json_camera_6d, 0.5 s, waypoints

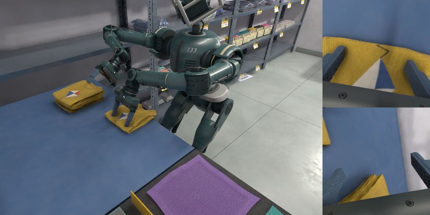R -296 -89 1006, -48 81 -33, -36 -52 -77, 107. L -186 52 982, -36 91 20, -68 -41 61, 96. Base. Camera 1416, 0 -83 -56
{"right": {"position": [-0.296, -0.089, 1.006], "rotation": [0.798, 0.257, -0.545, -0.359, -0.523, -0.773], "gripper": 0.107}, "left": {"position": [-0.186, 0.052, 0.982], "rotation": [-0.641, -0.087, -0.763, -0.676, -0.408, 0.614], "gripper": 0.096}, "base": [0.000, 0.000, 0.000]}

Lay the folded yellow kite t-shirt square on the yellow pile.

{"right": {"position": [-0.296, -0.090, 1.005], "rotation": [0.797, 0.257, -0.546, -0.361, -0.523, -0.772], "gripper": 0.107}, "left": {"position": [-0.187, 0.055, 0.983], "rotation": [-0.642, -0.087, -0.762, -0.675, -0.406, 0.615], "gripper": 0.096}, "base": [0.000, 0.000, 0.000]}
